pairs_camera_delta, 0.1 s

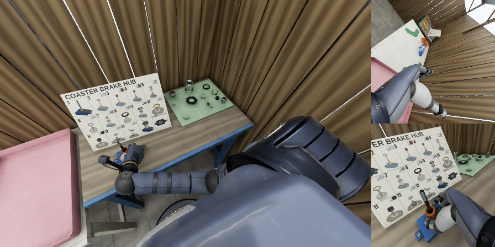R -281 128 649, -65 10 75, 48 -72 50, 26, tips 15 18 124, 15 75 126, 6 43 72, -10 41 62, -21 40 57. L -610 98 151, -60 -69 41, 75 -66 -2, 96, tips 15 12 123, 21 -106 124, 4 -106 125, -13 -107 122, -28 -104 102. Base. Head -36 55. Camera 1518, 0 -58 -82

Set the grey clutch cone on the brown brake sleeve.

R: position x=+20 y=+1 z=-13 grip=+2 thumb thumb_x=+0 thumb_y=-2 thumb_z=+0 index index_x=+0 index_y=+2 index_z=+0 middle middle_x=+0 middle_y=+0 middle_z=+0 ring ring_x=+0 ring_y=+0 ring_z=+2 little little_x=+0 little_y=+0 little_z=+1 | L: position x=+0 y=+0 z=+0 | base forward=+0 left=+0 turn_left=+0.0 | head pan=+0.1 tilt=+0.0
